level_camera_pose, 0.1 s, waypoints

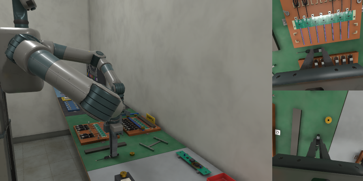R -107 540 961, 0 100 0, 49 0 -87, 14. L -108 538 1275, 0 100 0, -42 0 91, 33. Base. Camera 565, 0 22 98, 100 -1 0
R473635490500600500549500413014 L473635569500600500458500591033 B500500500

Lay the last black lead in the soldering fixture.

R473625490500600500557500418000 L469628568500600500446500584000 B501500500
